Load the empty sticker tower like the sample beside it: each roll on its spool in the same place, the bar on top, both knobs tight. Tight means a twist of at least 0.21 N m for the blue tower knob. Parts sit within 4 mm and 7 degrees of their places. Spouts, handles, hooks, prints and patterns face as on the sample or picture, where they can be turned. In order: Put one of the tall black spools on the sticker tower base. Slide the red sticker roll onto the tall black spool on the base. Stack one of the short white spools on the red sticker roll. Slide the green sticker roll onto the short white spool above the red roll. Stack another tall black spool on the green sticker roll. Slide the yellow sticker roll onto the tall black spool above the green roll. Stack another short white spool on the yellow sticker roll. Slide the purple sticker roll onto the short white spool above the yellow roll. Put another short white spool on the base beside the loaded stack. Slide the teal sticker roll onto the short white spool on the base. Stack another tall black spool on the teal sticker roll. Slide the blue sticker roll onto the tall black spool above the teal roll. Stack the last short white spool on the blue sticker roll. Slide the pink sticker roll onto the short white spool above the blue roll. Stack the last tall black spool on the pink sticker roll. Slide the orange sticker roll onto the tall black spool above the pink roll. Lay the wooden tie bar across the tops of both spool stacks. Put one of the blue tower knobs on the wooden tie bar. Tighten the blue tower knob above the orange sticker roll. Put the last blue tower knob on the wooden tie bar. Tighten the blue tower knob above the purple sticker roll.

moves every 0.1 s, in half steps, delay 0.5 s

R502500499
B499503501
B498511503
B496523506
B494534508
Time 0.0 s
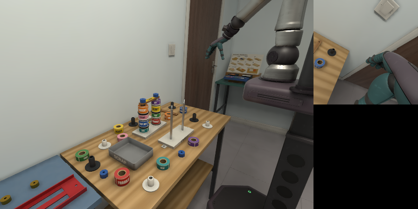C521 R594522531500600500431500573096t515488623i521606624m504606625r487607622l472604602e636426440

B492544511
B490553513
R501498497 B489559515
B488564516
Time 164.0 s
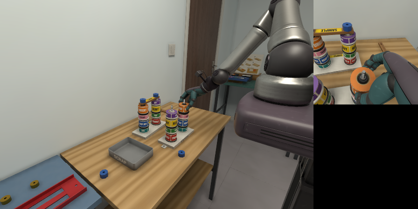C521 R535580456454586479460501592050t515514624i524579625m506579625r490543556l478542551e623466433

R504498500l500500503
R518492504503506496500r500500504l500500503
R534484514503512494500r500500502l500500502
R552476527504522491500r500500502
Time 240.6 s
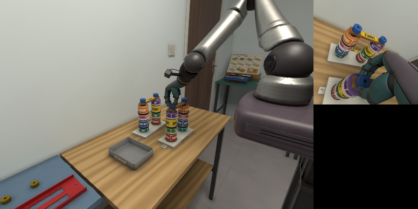C521 R515569432499600499458500591022t515527624i525562625m507565625r490541557l478541551e589457434

R504498495499630498500
R503498496500630500500e473542517
R503498496498628501500
R503498496498628501500
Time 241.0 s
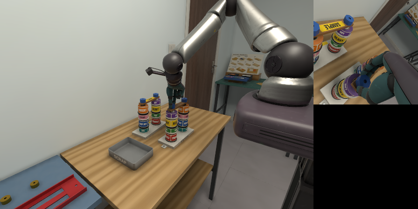C521 R515569432499600500535501594022t516527624i522563625m507565625r490542556l478542551e571462435

R501498497498630501500
R501498497498618501500t501524492i499487495m498489495
R501498497498596501500t500502500i500499500m500499500
R501498497499566503500t500498500i500502500m501502500
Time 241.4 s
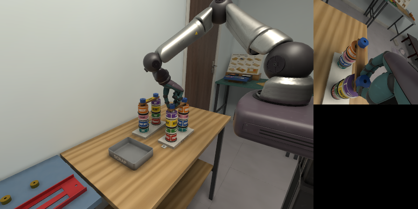C521 R515569432499600501591500541022t517527624i522563625m508565625r490543556l478542551e562469437

R499498498500536500500t500497500i499504500m501504500
Rt499493500i499509500m500508500r500499502l500499501
Ri500508500m499507500r500499504l500498504
Rt499497500i501505500m499504500r500498507l501497504
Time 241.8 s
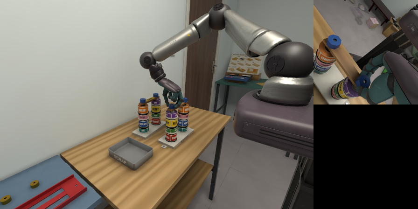C521 R516569432500600501594500466022t517527624i522563625m507565625r490543556l478542551e564474440

Rt499500500i501501500l501499505
Rt499501500r500500502
R503498501501498502500r500500502l500500503
R503498501501478502500r500500502
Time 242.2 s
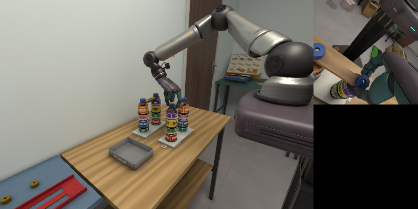C521 R515569431500600500580500440032t517522624i522569626m508570625r490542556l478542551e567475442

R504498498500452500500r500499503l500500502
R503500496500420500500r500500502
R501500497500394500500e472494485
R502498499500378500500
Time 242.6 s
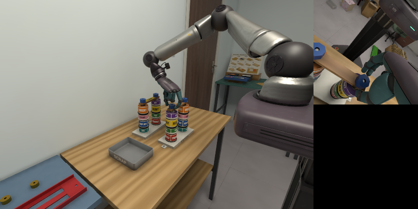C521 R515569431500600500580500440039t515519624i523574626m507574625r490541563l479539557e567475442

R500498500502374499500
R502498499502372499500
R501498497502372499500
R502498499502372499500e530464489
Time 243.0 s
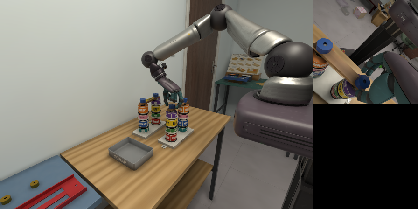C521 R515569432500600500592501461039t515520624i523574626m507574625r490540565l478539559e565474440

R502498499502372499500
R503498501500372500500
R502498499500372500500
R504498498500374500500e592464495
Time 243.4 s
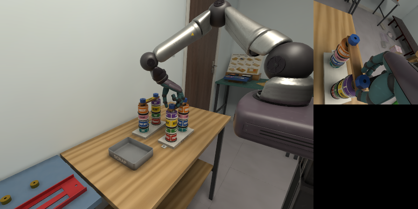C521 R515569432499600500594501534039t515520624i523574626m507574625r490541566l478539559e562471437

R504498498501372502500
R502498499501372502500e619476495
R502498499501372502500
R502498499501372502500e612484482
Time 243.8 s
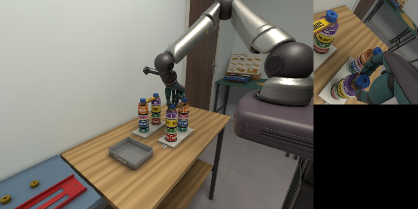C521 R515569432500600500542500591039t515520624i523574626m507574625r490541566l478539559e569464435

R503500501501374502500
R504500500500376500500
R501498502501380502500t500502500i501497500m500498500
R499494503499396503500t500505500i501494500m500495500
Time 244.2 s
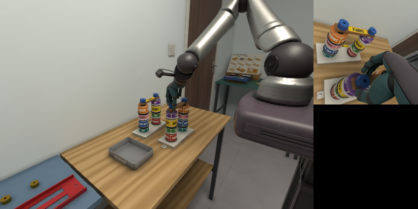C521 R515569431500600500466500594039t515520624i523574626m507574625r490541566l478539559e586458434

R500494504499418503500i500494500
R502496504498448501500t500504500i500494500m500495500
R504498503t500504500i500494500m500495500
Rt500504500i500498500m500495500
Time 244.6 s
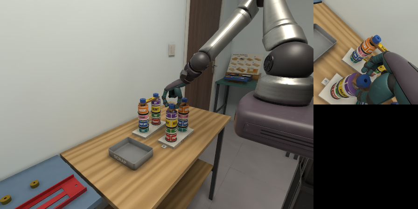C521 R516570431501600500410500543039t515520624i523574626m507574625r490541566l478539559e601453429

Rt500502499i499497499m500498499
Rt501519494i498488496m499491496r500500499l501500499
Rt503534487i497480493m499483492r500500497l501500497
R503498501500518500500t505541481i497476491m499479490
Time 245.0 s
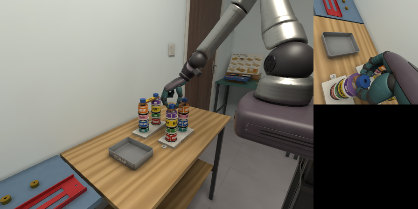C521 R515569431500600501400500490028t515525624i524567626m507569625r490541566l478539559e592446422

R501498502500542500500m499479490r500500497l501500497
R502500499500572500500t505541480i495477491m498478490r500500497
R502498499500592500500t505537483i494481492m498480491l501501498e561540540
R502498499500608500500t505534486i494483494m499483493r500500497l500500498e536544544
R501498502501620502500t506537483i495479492m500481491l500500498
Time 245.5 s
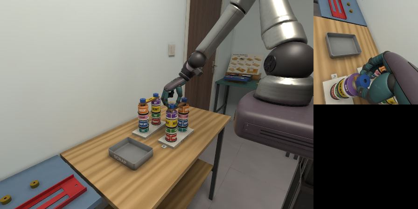C521 R515569431500600500401500487023t515528624i524564625m506567625r490541564l479539558e591446422

R501498502501628502500t506540480i495477490m500479490r500501497l500500498
R503498501500630500500l500501498e405524525
R503498501502630499500
R503498501502630499500r500501499l500501499
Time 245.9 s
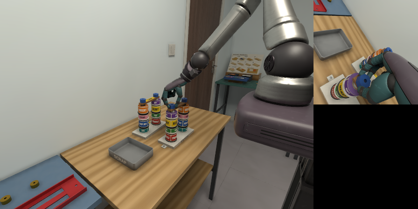C521 R515569431500600500403500523021t514529624i525563625m505566625r490540561l479540555e599449426

R503498501501630497500e389532508
R504498500499632498500
R504498500499626498500r499501499l500501499
R504498500499612498500e437538508
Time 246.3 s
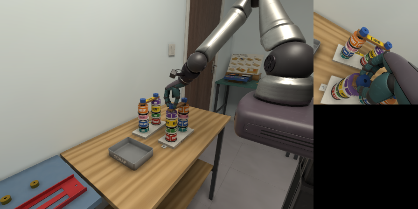C521 R515569431499600499444500583021t515528624i524564626m504565625r490541558l479540552e592455432

R504498498499596498500
R504498498500580500500t503535484i496479492m501483492r500501499
R504498498500572500500t502529488i497482493m501486494
R504498498500566500500t503533486i497480493m501484493
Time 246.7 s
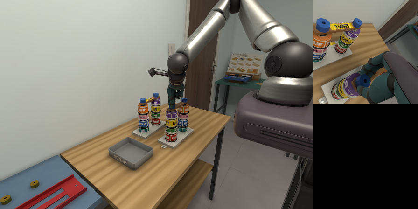C521 R515569432499600500519501598021t515528624i524564625m504565625r490542557l478541551e573460433

R504498498500566500500t505538483i496479492m500481492
R504498498500564500500t506541480i495477490m499479490
R504498498498566501500t508541480e498522514
R505498497498566501500
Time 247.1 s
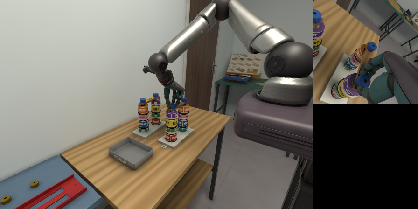C521 R515569432499600500573500568021t515528624i524564626m505565625r490543556l478542551e564466435

R504496498498560501500
R505496497498550501500t512541480
R505496497498542501500
R504496495500538500500t514541479i491479490
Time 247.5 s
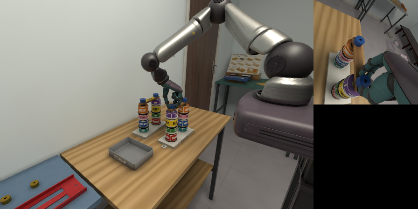C521 R515569432500600501594500534020t512528624i526562625m506566625r490543555l478542550e561469436

R503496496500536500500
R503496496501534502500t516541479i490479490
R504496498499534503500t517541479i488479489m500479490
R504496495499534503500e518514513
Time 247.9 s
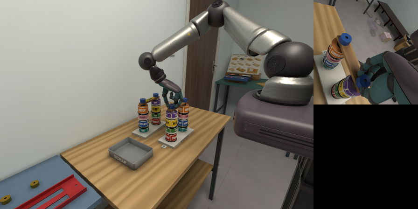C521 R515569432500600500600500498018t509529623i529559625m505565625r490543555l478542550e561472438

R503498496499530503500t518542479i496475489m502481491
R501498497500520500500
hold
Rt519542478m500482491
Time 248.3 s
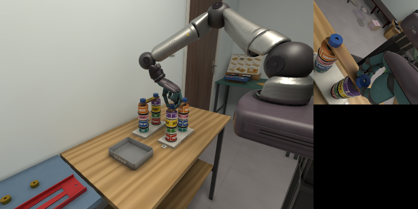C521 R515569432500600501597500476018t508529623i529560625m504565625r490543555l478542550e563473439

hold
R502498499499502503500t520543477
hold
hold
